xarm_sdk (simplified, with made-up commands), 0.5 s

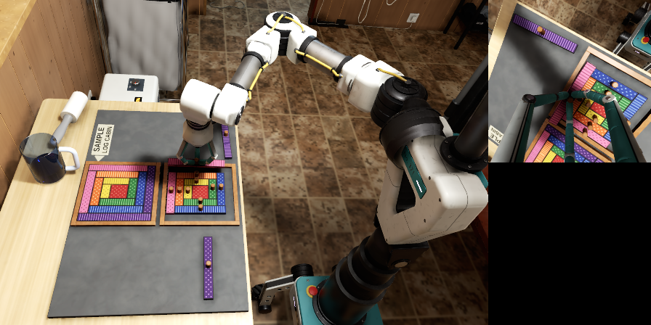R 518 -278 69, 0 -20 -98, 0 98 -20, 9, tips 0 -8 200, 9 5 200, -12 7 200. Base. Camera 530 456 953, -13 -63 -77, -99 7 11
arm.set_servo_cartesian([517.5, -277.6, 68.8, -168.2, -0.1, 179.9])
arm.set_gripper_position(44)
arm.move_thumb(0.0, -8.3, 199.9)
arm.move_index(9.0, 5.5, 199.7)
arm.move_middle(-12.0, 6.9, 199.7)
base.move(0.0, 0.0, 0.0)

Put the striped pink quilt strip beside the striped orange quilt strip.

arm.set_servo_cartesian([516.1, -280.1, 42.9, -167.9, -0.3, 181.6])
arm.set_gripper_position(0)
arm.move_thumb(0.0, -4.8, 198.3)
arm.move_index(3.2, 2.6, 197.8)
arm.move_middle(-6.1, 3.3, 197.8)
base.move(0.0, 0.1, 0.0)
